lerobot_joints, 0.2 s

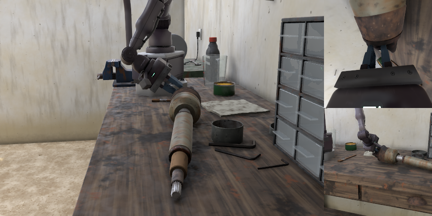R joints 55 63 -31 95 83 84 -60, 229 -359 975, 74 33 -58, -57 -14 -81, 17. Camera 626 -1290 1169, -42 87 -25, 90 43 -2
{"j1.pos": 54.6, "j2.pos": 62.8, "j3.pos": -30.6, "j4.pos": 95.1, "j5.pos": 83.4, "j6.pos": 83.7, "j7.pos": -60.0, "grip.pos": 18}

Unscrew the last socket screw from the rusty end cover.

{"j1.pos": 50.4, "j2.pos": 60.8, "j3.pos": -33.6, "j4.pos": 96.4, "j5.pos": 81.1, "j6.pos": 78.8, "j7.pos": -57.0, "grip.pos": 0}
